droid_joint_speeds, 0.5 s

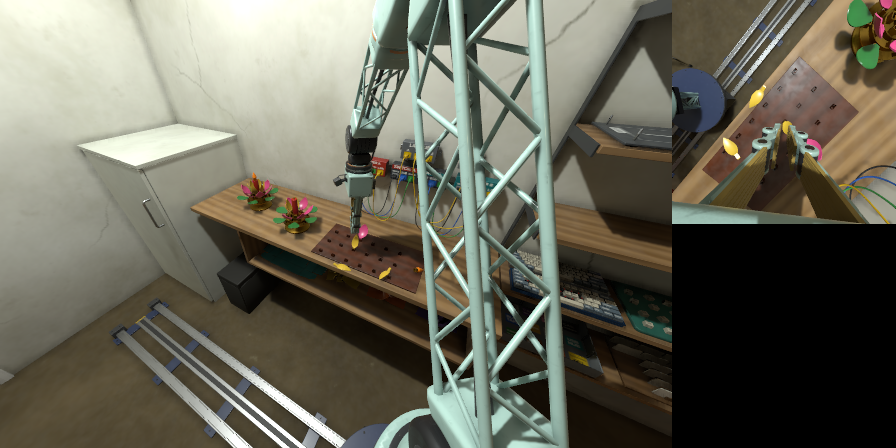R joints 11 30 110 1 41 -87, 707 -131 138, -2 1 -100, 97 -26 -2, 13. Torso joints 18. Base. Head -20 37. Camera 62 181 682, 75 -27 -60, -34 -94 0

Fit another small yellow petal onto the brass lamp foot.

[0.12, 0.16, -0.25, 0.20, 0.33, 0.75, 0.93, 0.000, 0.000, 0.000, 0.000, 0.00, 0.00]
